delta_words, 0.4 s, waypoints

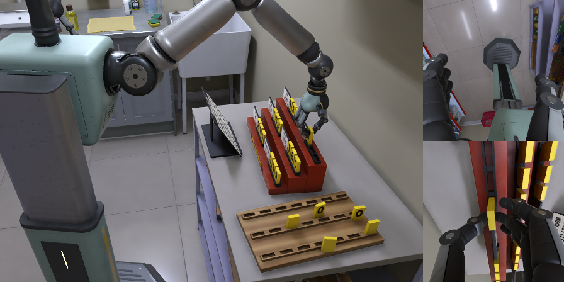R 339 701 1067, 1 100 -1, -100 1 -10, 6, tips 0 -15 145, 23 18 147, 0 8 147, -23 18 147. L -555 456 1289, 0 100 0, 100 0 -9, 126, tips 0 76 145, 23 -74 147, 0 -74 147, -23 -74 147. Base. Camera 890, 0 57 82, 100 0 0

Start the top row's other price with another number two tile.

R right 1 down 10 tipaway 0 close 6t500505498i500501500m500491496r500501500 L right 0 tipaway 0
